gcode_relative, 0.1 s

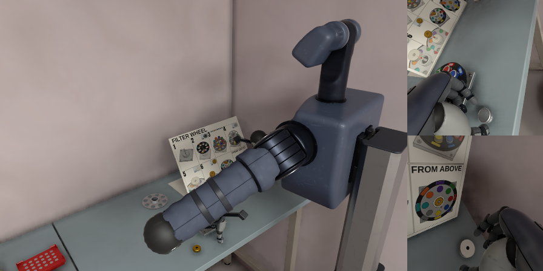R 475 -305 89, 0 0 -100, 39 -92 0, 32, tips 15 15 124, 15 79 125, 6 43 74, -10 40 66, -21 39 59. L 337 135 36, 0 0 -100, -57 82 0, 20, tips 15 -22 124, 15 -72 125, 6 -44 74, -10 -40 66, -21 -39 60. Camera -285 844 891, 63 -65 -42, -72 -69 -3

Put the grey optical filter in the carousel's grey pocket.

T2 G91 G1 X0.5 Y-0.9 Z-5.6 A0.0 B0.0 C0.0 S19.7
T2 M100 (thumb) -0.1 -2.1 0.0
T2 M100 (index) 0.1 1.3 0.0
